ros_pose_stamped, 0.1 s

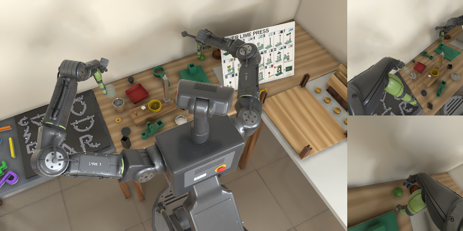R 673 -354 86, 5 7 -100, 72 -69 -2, 60, tips 15 9 124, 24 84 125, 7 84 125, -10 40 66, -22 39 60. L 399 228 410, -7 -25 -97, -96 27 0, 96, tips 15 12 123, 21 -106 124, 4 -106 125, -13 -107 122, -28 -104 102. Base. Camera -429 274 1309, 52 -21 -83, -41 -91 -3
right_pose: {position: {x: 0.6725, y: -0.3544, z: 0.0859}, orientation: {x: -0.918, y: -0.394, z: -0.036, w: 0.024}}
right_gripper: {position: 0.0597}
right_thumb: {thumb_x: 0.0151, thumb_y: 0.0093, thumb_z: 0.1240}
right_index: {index_x: 0.0235, index_y: 0.0842, index_z: 0.1254}
right_middle: {middle_x: 0.0067, middle_y: 0.0839, middle_z: 0.1248}
right_ring: {ring_x: -0.0102, ring_y: 0.0402, ring_z: 0.0663}
right_little: {little_x: -0.0217, little_y: 0.0391, little_z: 0.0599}
left_pose: {position: {x: 0.3991, y: 0.2280, z: 0.4104}, orientation: {x: 0.600, y: -0.789, z: 0.081, w: 0.103}}
left_gripper: {position: 0.0960}
left_thumb: {thumb_x: 0.0150, thumb_y: 0.0120, thumb_z: 0.1231}
left_index: {index_x: 0.0211, index_y: -0.1057, index_z: 0.1242}
left_middle: {middle_x: 0.0040, middle_y: -0.1062, middle_z: 0.1253}
left_ring: {ring_x: -0.0125, ring_y: -0.1069, ring_z: 0.1215}
left_little: {little_x: -0.0281, little_y: -0.1044, little_z: 0.1022}
base: {forward: 0.0000, left: 0.0000, turn_left: 0.000}

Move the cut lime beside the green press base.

right_pose: {position: {x: 0.6895, y: -0.3753, z: 0.0633}, orientation: {x: -0.932, y: -0.362, z: -0.007, w: 0.002}}
right_thumb: {thumb_x: 0.0152, thumb_y: 0.0090, thumb_z: 0.1240}
right_index: {index_x: 0.0233, index_y: 0.0846, index_z: 0.1254}
right_middle: {middle_x: 0.0068, middle_y: 0.0840, middle_z: 0.1248}
right_little: {little_x: -0.0214, little_y: 0.0391, little_z: 0.0600}
left_pose: {position: {x: 0.3993, y: 0.2282, z: 0.4102}, orientation: {x: 0.600, y: -0.789, z: 0.081, w: 0.103}}
base: {forward: 0.0000, left: -0.0001, turn_left: 0.000}
